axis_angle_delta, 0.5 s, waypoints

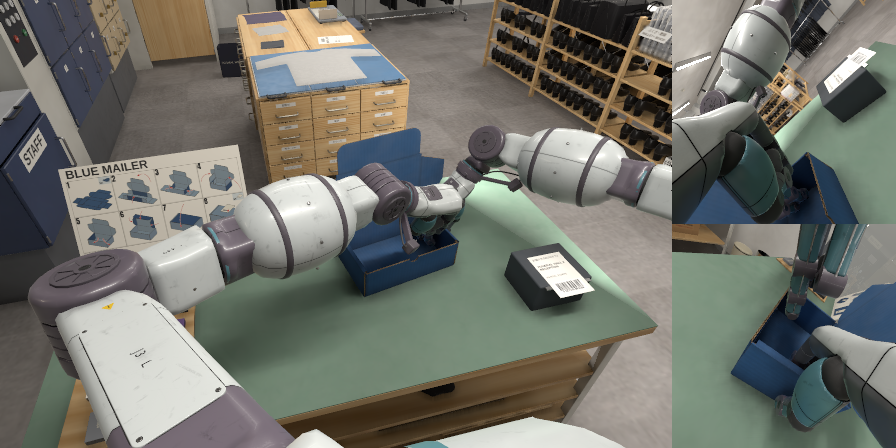R 802 -131 845, 6 4 -100, -17 98 3, 3, tips 22 48 150, 29 71 152, 6 72 152. L 729 -92 943, 36 -21 -91, -17 94 -29, 0, tips 31 -54 102, 26 -60 154, 8 -55 93. Base. Camera 89 253 1535, 76 -14 -64, -21 -98 -3

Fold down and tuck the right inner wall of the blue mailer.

right position: 0.1 0.1 -1.3; rotation: -0.24 0.97 -0.02 0.3; gripper: 0.0; thumb: 0.3 1.9 -0.7; index: 0.0 -1.2 -0.5; middle: 0.0 -0.4 -0.1
left position: 1.4 -4.2 -2.2; rotation: -0.08 -0.80 0.59 0.1; thumb: -0.1 -0.1 -0.1; index: 0.0 0.1 0.0; middle: 0.0 0.0 0.0
base: 0.0 0.0 0.0
